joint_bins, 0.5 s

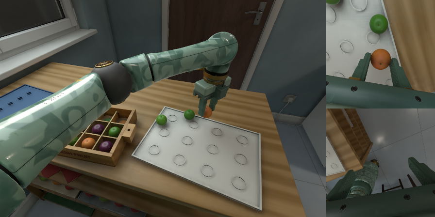R joints 136 52 -99 76 -131 143 148, 543 -385 303, 0 0 -100, 0 -100 0, 110. L joints 98 11 -77 59 120 -120 -33, 635 82 90, 0 0 -100, 86 -51 0, 40. Torso joints 215. Base. Head 26 41. Camera 198 37 456, 68 33 -66, 44 -90 0

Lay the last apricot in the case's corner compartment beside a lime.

128 128 128 128 128 128 128 255 134 195 127 207 158 112 151 92 128 128 128 128 128 128
